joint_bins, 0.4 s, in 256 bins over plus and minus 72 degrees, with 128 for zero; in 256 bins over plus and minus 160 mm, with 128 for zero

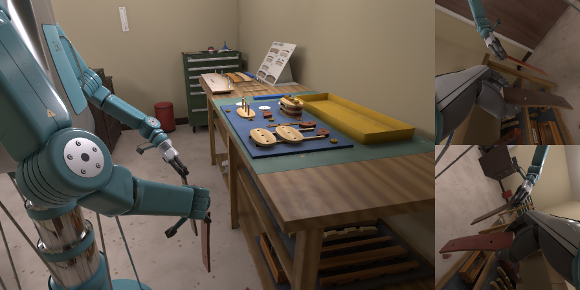R joints 18 26 -52 60 115 -30 -130, 395 -128 757, 42 19 -89, 2 98 21, 39, tips 16 21 124, 20 79 125, 4 70 125. L joints 17 26 -51 60 117 -27 -131, 396 129 758, 43 -18 -88, -7 97 -23, 37, tips 17 -19 124, 21 -78 125, 5 -65 122. Torso joints 458. Base. Camera 207 -735 1266, 33 85 -41, 92 -39 -5

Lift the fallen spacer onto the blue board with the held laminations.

128 128 128 128 128 128 128 64 128 128 128 128 128 128 128 128 128 128 128 128 128 128 128 128 59 127 127 128 128 128 128 128 128 128 128 128 128 128
